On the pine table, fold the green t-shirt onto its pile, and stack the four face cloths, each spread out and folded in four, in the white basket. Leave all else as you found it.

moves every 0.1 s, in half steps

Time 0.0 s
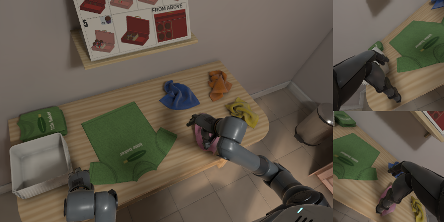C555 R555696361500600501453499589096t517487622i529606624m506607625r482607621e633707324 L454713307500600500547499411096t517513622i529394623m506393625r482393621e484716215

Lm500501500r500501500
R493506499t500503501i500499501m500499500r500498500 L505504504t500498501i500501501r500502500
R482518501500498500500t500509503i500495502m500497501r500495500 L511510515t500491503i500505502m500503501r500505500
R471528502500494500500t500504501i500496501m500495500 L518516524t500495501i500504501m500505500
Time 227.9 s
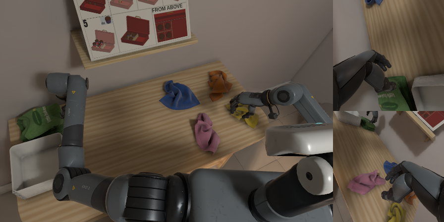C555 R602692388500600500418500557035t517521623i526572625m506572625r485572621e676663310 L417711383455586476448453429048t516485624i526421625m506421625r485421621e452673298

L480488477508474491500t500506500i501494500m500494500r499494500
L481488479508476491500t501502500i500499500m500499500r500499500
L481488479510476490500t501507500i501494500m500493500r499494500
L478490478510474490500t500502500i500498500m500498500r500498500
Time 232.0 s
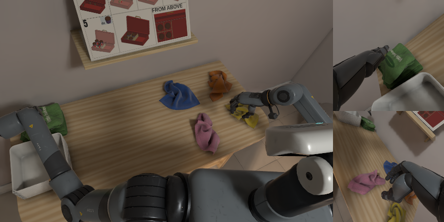C555 R602692388500600500418500557035t517521623i526572625m506572625r485572621e676663310 L385719367500600499542499409028t559397574i533358597m506347601r478356597e458683286

L500512500m500499498
L500512500m500500499
L500512500
L500512500m500501501
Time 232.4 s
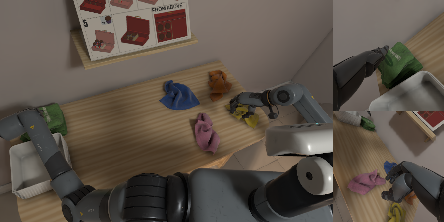C555 R602692388500600500418500557035t517521623i526572625m506572625r485572621e676663310 L385721367500600499543499409028t559397574i533358597m506347601r478356597e459684287

L500510500
L500510500
L500512500
L500512500
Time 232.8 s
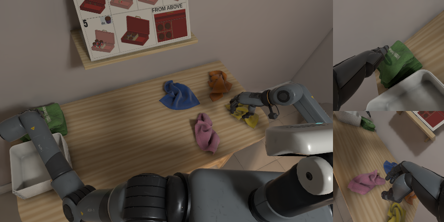C555 R602692388500600500418500557035t517521623i526572625m506572625r485572621e676663310 L385724367500600499542499409028t558397574i533358597m506347601r478356597e459684287

L500512500
L500510500503500501500
L500510500
L500510500500500500500
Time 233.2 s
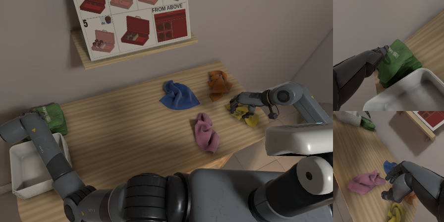C555 R602692388500600500418500557035t517521623i526572625m506572625r485572621e676663310 L384726367500600500542501409028t558397574i533358597m506347601r478356597e460685287

L500512500
L500512500
L500512500
L500510500
